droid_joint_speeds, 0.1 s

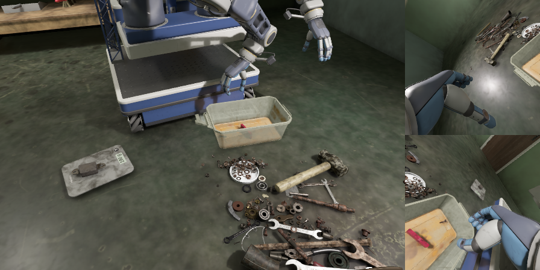R joints -16 87 55 110 101 -88 31, 417 118 187, 0 0 -100, 3 -100 0, 41, tips 13 13 104, 17 66 105, 3 66 105, -11 66 102. L joints 59 46 -9 132 -70 -42 7, 439 427 278, 0 0 -100, -100 0 0, 81, tips 13 10 103, 18 -89 104, 3 -89 105, -11 -90 102. Torso joints 19. Camera 1187 -274 666, -74 25 -62, 35 94 -5

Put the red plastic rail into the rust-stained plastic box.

done
